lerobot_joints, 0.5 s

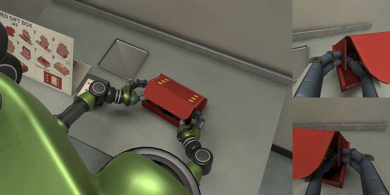R joints 6 -15 94 75 -65 8, 515 -116 118, 88 30 -38, 34 -94 4, 0, tips 0 -8 144, 12 9 145, -12 8 144. L joints 3 -19 97 76 -57 10, 503 115 120, 90 -22 -38, -25 -97 -4, 0, tips 0 11 144, 12 -6 144, -12 -5 144. Torso joints 763. Base. Camera 59 -251 1147, 34 30 -89, 62 -79 -2
{"right_j1.pos": 6.0, "right_j2.pos": -15.5, "right_j3.pos": 93.8, "right_j4.pos": 74.6, "right_j5.pos": -65.0, "right_j6.pos": 8.4, "right_grip.pos": 0, "right_thumb_x.pos": 0.0, "right_thumb_y.pos": -7.7, "right_thumb_z.pos": 143.9, "right_index_x.pos": 11.5, "right_index_y.pos": 8.8, "right_index_z.pos": 145.3, "right_middle_x.pos": -11.5, "right_middle_y.pos": 7.8, "right_middle_z.pos": 144.3, "left_j1.pos": 2.8, "left_j2.pos": -19.0, "left_j3.pos": 96.7, "left_j4.pos": 75.7, "left_j5.pos": -57.2, "left_j6.pos": 10.1, "left_grip.pos": 0, "left_thumb_x.pos": 0.0, "left_thumb_y.pos": 10.6, "left_thumb_z.pos": 144.1, "left_index_x.pos": 11.5, "left_index_y.pos": -6.2, "left_index_z.pos": 144.0, "left_middle_x.pos": -11.5, "left_middle_y.pos": -5.3, "left_middle_z.pos": 144.1, "t1.pos": 763.0, "forward.pos": 0.0, "left.pos": 0.0, "turn_left.pos": 0.0}

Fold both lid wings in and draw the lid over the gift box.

{"right_j1.pos": 5.9, "right_j2.pos": -15.4, "right_j3.pos": 93.8, "right_j4.pos": 73.8, "right_j5.pos": -65.4, "right_j6.pos": 8.6, "right_grip.pos": 0, "right_thumb_x.pos": 0.0, "right_thumb_y.pos": 5.0, "right_thumb_z.pos": 138.0, "right_index_x.pos": 11.5, "right_index_y.pos": -8.6, "right_index_z.pos": 138.4, "right_middle_x.pos": -11.5, "right_middle_y.pos": 5.9, "right_middle_z.pos": 143.3, "left_j1.pos": 2.9, "left_j2.pos": -18.8, "left_j3.pos": 96.7, "left_j4.pos": 74.7, "left_j5.pos": -57.4, "left_j6.pos": 10.6, "left_grip.pos": 6, "left_thumb_x.pos": 0.0, "left_thumb_y.pos": 15.4, "left_thumb_z.pos": 144.5, "left_index_x.pos": 11.5, "left_index_y.pos": -10.7, "left_index_z.pos": 144.1, "left_middle_x.pos": -11.5, "left_middle_y.pos": -9.3, "left_middle_z.pos": 144.0, "t1.pos": 762.9, "forward.pos": -0.1, "left.pos": 0.0, "turn_left.pos": 0.0}
